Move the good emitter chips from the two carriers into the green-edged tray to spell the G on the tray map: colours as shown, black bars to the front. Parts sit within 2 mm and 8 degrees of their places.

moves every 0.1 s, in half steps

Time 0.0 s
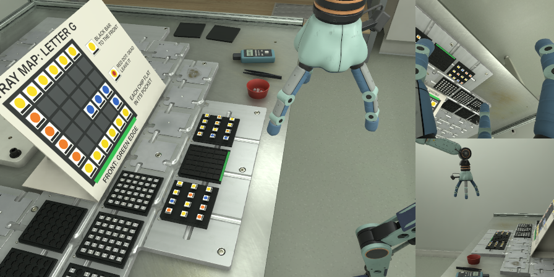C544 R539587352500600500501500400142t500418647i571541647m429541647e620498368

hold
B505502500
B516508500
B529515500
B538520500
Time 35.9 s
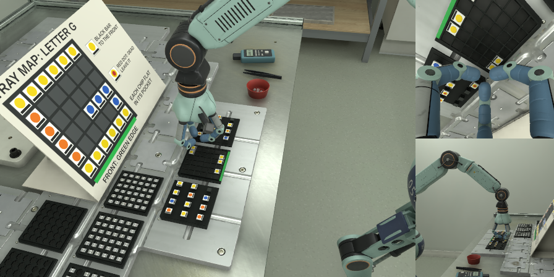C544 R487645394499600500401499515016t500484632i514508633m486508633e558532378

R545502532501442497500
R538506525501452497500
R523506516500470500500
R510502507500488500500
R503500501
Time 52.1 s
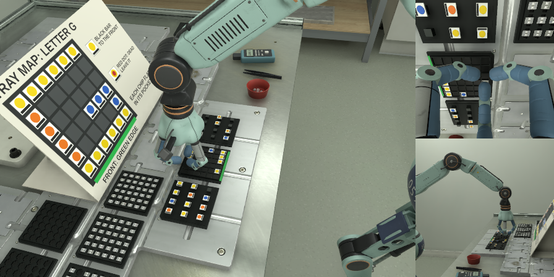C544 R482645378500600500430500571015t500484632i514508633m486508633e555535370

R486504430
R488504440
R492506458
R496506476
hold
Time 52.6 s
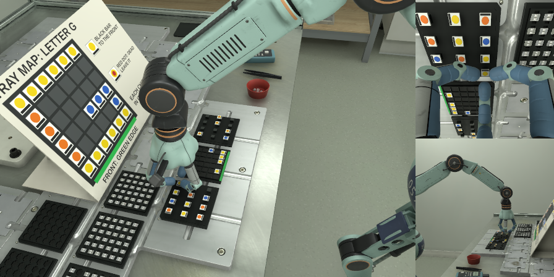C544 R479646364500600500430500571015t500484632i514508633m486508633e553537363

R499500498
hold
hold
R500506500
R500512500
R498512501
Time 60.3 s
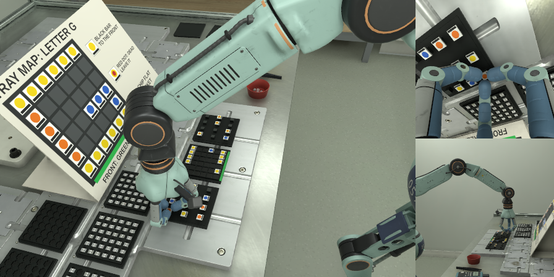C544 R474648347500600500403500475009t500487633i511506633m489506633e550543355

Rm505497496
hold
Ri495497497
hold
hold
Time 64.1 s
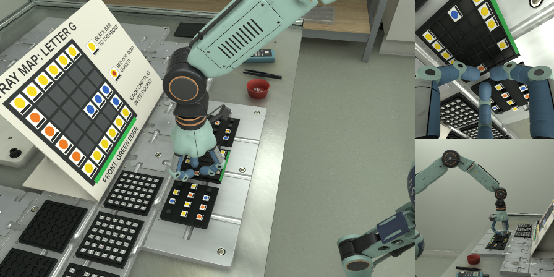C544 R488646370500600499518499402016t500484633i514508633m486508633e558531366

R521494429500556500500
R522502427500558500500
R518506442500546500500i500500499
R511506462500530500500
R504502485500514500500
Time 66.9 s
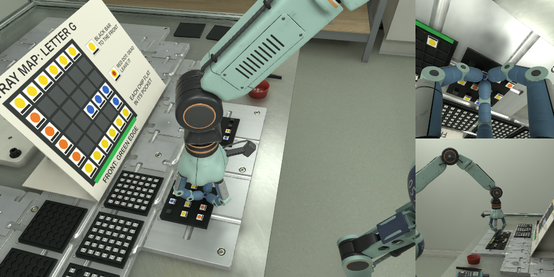C544 R493646355500600500473500404009t500488633i511507633m489506633e560527359

R503492551
R504498573
R505500583
R505500588
R505502583
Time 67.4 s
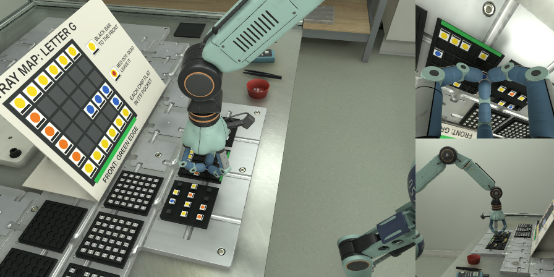C544 R494645374500600500473500404009t500488633i511507633m489506633e561526368

R504506573
R503512549
R501518526
R500518509
R501514502
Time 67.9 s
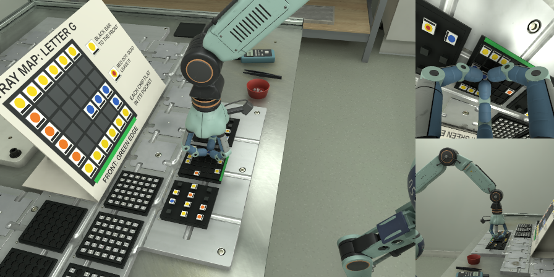C544 R495648386500600500473500404009t500488633i511507633m489506633e560529374

R500508500
R500504500
hold
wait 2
Rt500502499i498498498m503499498
Rt500499500i499500500m501500500
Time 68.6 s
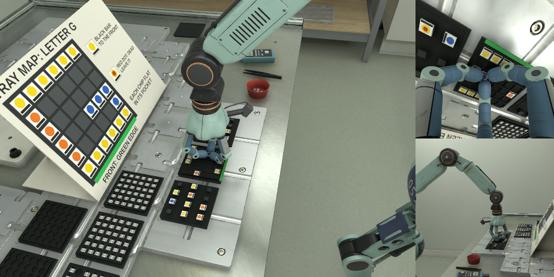C544 R495649386500600500473500404009t500488633i511507633m489506633e559529374

Rt500498500i502501500m498501500
Rt500496500i503502500m497502500
hold
Ri501501500m498501500
R500496500
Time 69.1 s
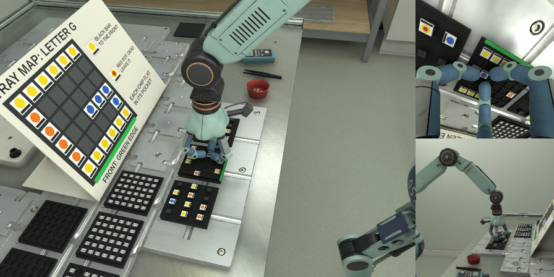C544 R495649386500600500473500404016t500484633i514508633m487508633e559529374

R500486500
R501480493i500499500
R500478480
R496484458
R493492431
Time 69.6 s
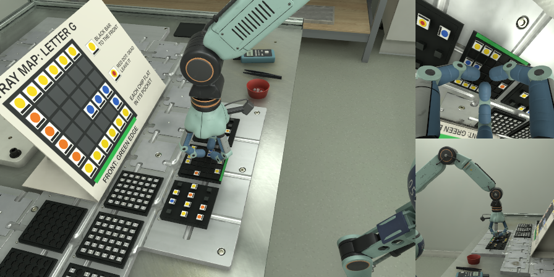C544 R495645381500600500473500404016t500484633i514508633m486508633e561527371

R490500410
R491500403
R490500401
R491502407
R494506424497500499500
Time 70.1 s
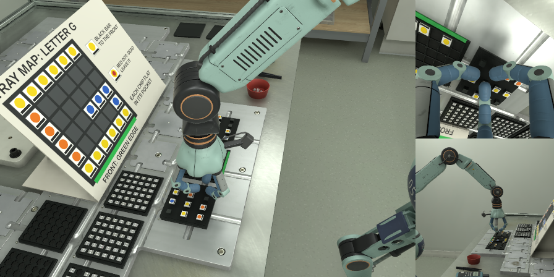C544 R492645356500600501473501404016t500484633i514508633m486508633e560528359

R496506447
R498504472
R500502489
hold
hold
hold
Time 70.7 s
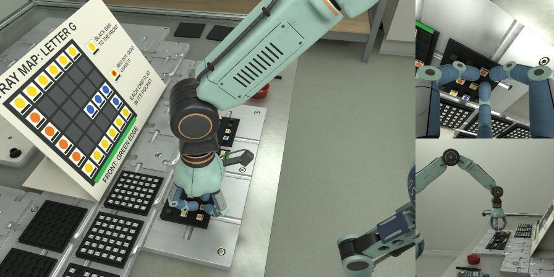C544 R492646348500600500473500404016t500484633i514508633m486508633e559529356

R501508502
R500514500
R500512500
R500506500
hold
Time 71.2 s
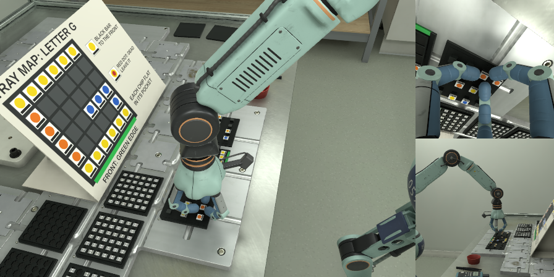C544 R492648348500600500473500404016t500484633i514508633m486508633e558530356

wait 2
Rt500505500i495498500m505497500
hold
Rt500505500i495497500
Rt500500499i499499499m501499499
Rt500502498i496498497m504498497
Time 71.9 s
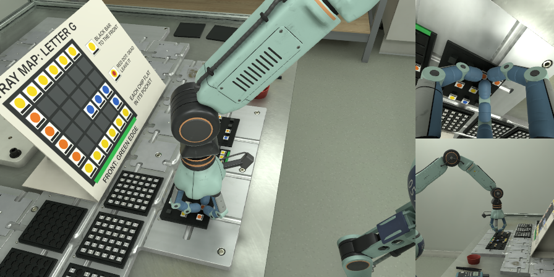C544 R492648348500600500473500404009t500487634i511506634m489506634e558530356

Rt500504497i495497496m505497496
hold
hold
R500494500i495497496
R499486503
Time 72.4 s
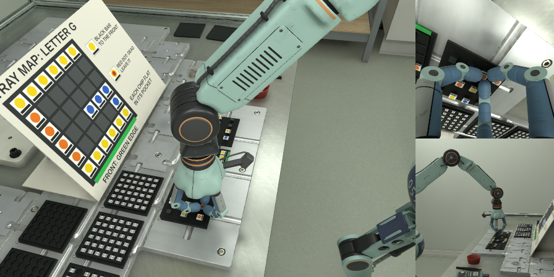C544 R492647348500600500473500404009t500487633i511506633m489506633e559530356

R502484514
R505486531
R508492551
R509498568
R510502576
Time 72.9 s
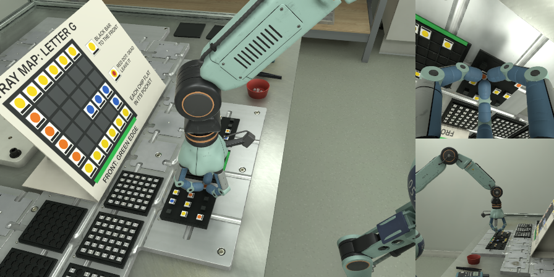C544 R494645361500600499473499404009t500487633i511506633m489506633e560527361

R510504570
R507512550
R503520527
R502518510
R501512502
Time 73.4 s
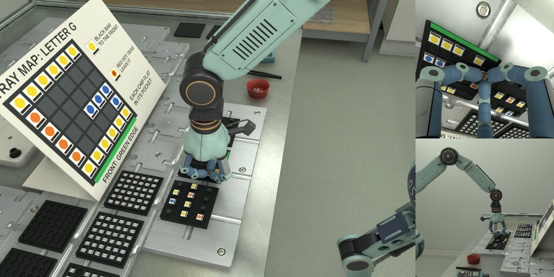C544 R495648370500600499473499404009t500487633i511506633m489506633e560528366

R500508500
hold
R500502500
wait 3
Rt500502499i498498498m503499498
Rt500499500i499500500m501500500
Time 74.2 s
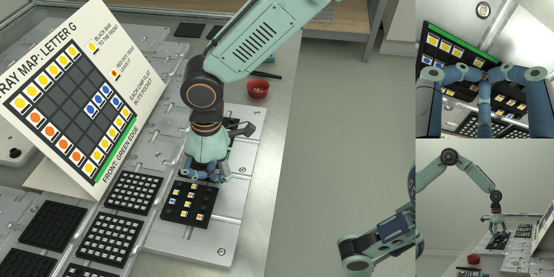C544 R495649370500600500473500404009t500487633i511506633m489506633e559528366

Rt500498500i502501500m498501500
Rt500496500i503502500m497502500
Rt500497500
Rt500499500
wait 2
R500494500m500500499
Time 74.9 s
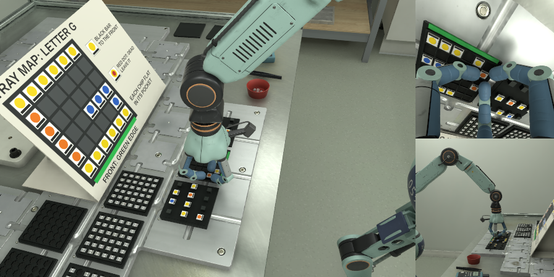C544 R495649370500600500473500404015t500484633i514508633m486508633e559528366

R500486500
R499480492
R496478477
R493484455
R488494429
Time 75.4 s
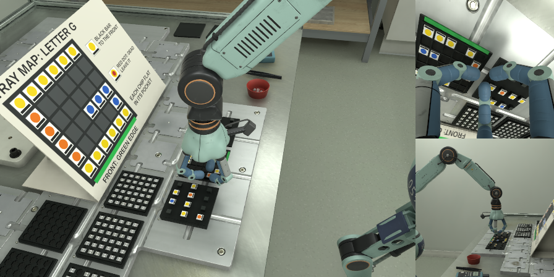C544 R494645365500600500473500404015t500484633i514508633m486508632e561526364

R485500413
R485504408
R486506421
R489506446
R494504468
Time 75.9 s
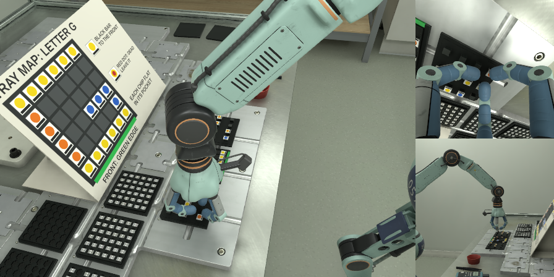C544 R491645345500600500473500404015t500484633i514508633m486508632e559530354

R499502487
hold
hold
hold
R500506500
R500512500
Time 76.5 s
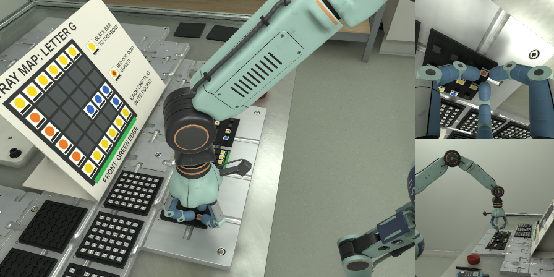C544 R490646343500600500473500404015t500484633i514508633m486508632e558530353

R500512500
hold
R500502500
R500502500
hold
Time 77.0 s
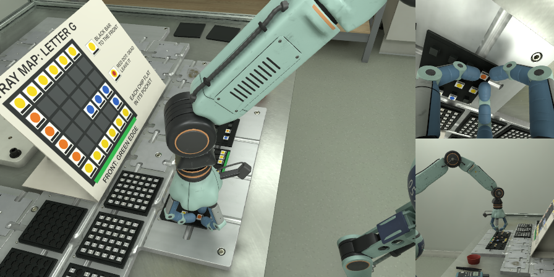C544 R490648343500600500473500404015t500484633i514508633m486508632e558531353

hold
Rt500506499i495497499m504498500
hold
Rt500505500i495497500
Rt500500499i499500500m501500500
Rt500502498i496498497m503498497
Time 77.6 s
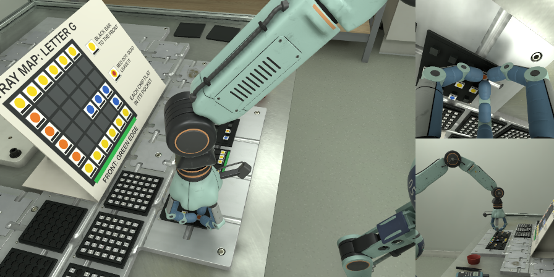C544 R490648343500600500473500404009t500488633i511506634m488507633e558531353

Rt500503497i495497495m505497496
Ri495497496
hold
hold
R500492500t500503498
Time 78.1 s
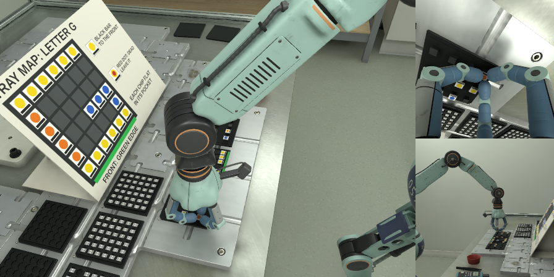C544 R490648343500600500473500404009t500488632i511506633m488507633e557531353

R499486503
R497484512
R494486527
R492490550
R486496572
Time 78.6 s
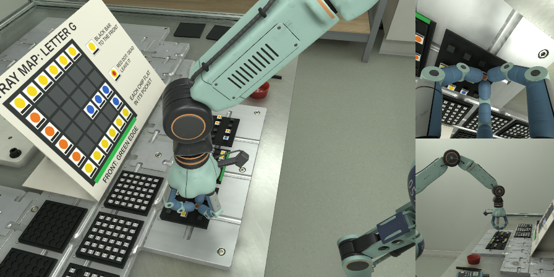C544 R489645347500600500473500404009t500488632i511506633m488507633e558530356

R483500584
R482502587
R485502579
R487504569
R491514548
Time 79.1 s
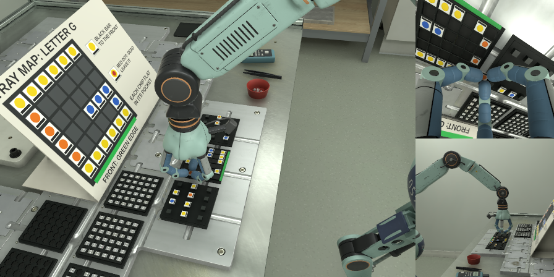C544 R485645370500600499473499404009t500488632i511506633m488507633e556533366

R494520525
R497518508
R500512500
R500508500
hold
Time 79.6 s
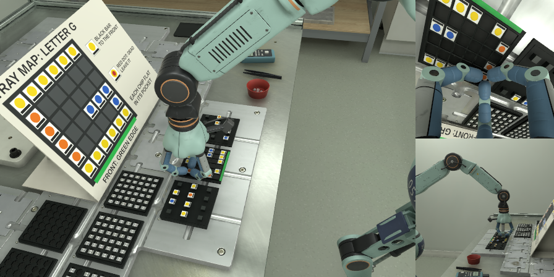C544 R484649373500600500473500404009t500488632i511506633m488507633e554536368

R500502500
hold
hold
R500496500
R500494500
R500498500
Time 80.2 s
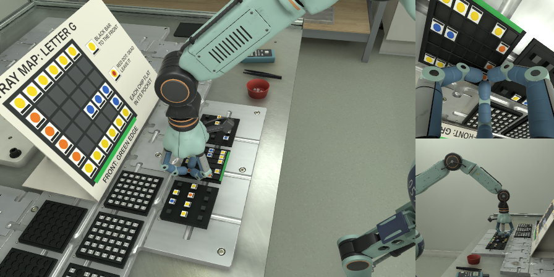C544 R484649373500600500473500404009t500488632i511506633m488507633e554535368

R502502499
R500504500
hold
R500502500
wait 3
Rt500501499i497499498m503499498
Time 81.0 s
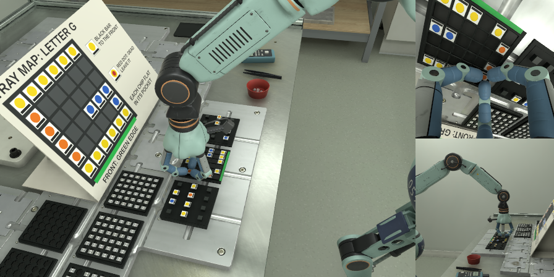C544 R484649373500600500473500404009t500488632i511506633m488507633e554536368

Rt500501500i499500500m501500500
Rt500498500i502501500m498501500
Rt500497500i503502500m497502500
Rm498501500
Rt500498500
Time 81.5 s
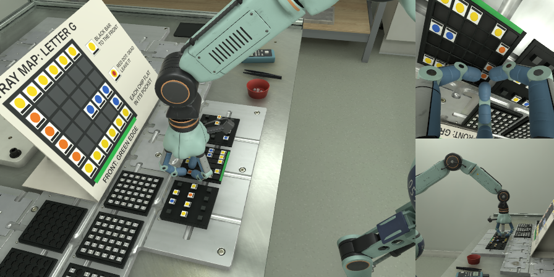C544 R484649373500600500473500404014t500485632i513508633m486508633e554536368

R500494500
R500484500t500499500
R497478493
R490480478
R482486460
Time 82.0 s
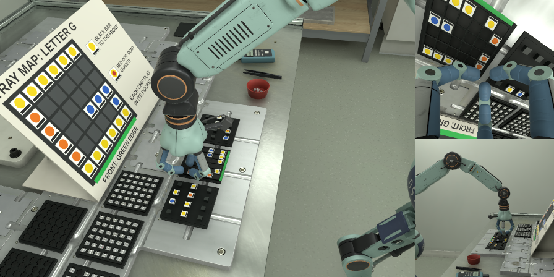C544 R483645370500600500473500404015t500484632i514508633m486508633e555534367

R474496442
R473504440
R478506451
R486506469
hold
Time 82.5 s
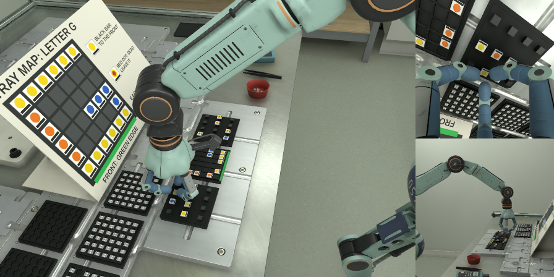C544 R477646358500600500473500404015t500484632i514508633m486508633e552539361

hold
hold
hold
R500506500
R500512500
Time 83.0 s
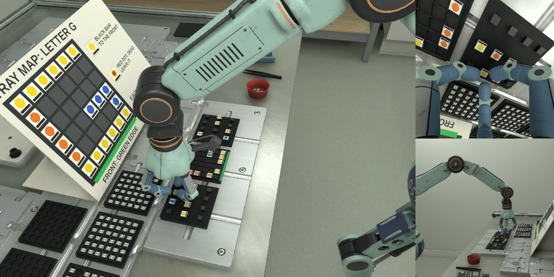C544 R477646358500600500473500404015t500484632i514508633m486508633e552539361

R500512500
R500508500
hold
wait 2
Rt500505500i495497500m505497500
hold
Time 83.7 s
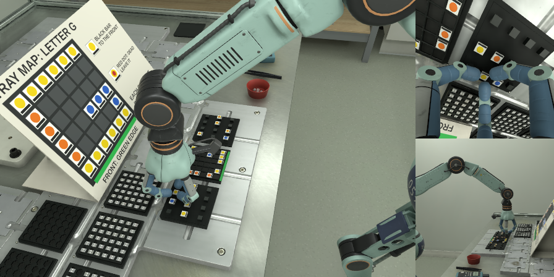C544 R477648358500600500473500404015t500484632i514508633m486508633e551540361

Rt500505500m505497500
Rt500500499i499499499m501499499
Rt500502497i496498496m504498496
Rt500503497i495497496m505497495
hold
